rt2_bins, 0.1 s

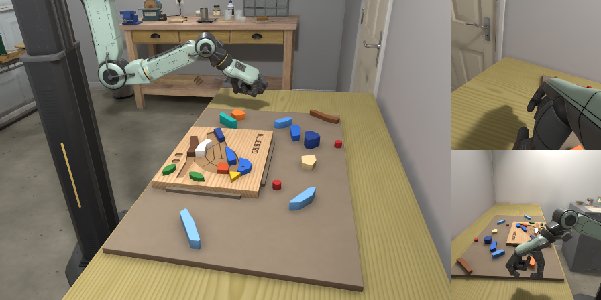R 562 13 61, 16 34 -93, 93 -38 2, 21, tips 22 28 128, 22 84 130, 8 53 90, -13 49 80. Base. Camera 390 -1269 509, 5 88 -47, 100 -7 -4

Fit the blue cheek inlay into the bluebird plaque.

0 129 124 128 128 128 124 209 128 128 128 128 128 128 128 128 128 128 128 128 128 128 128
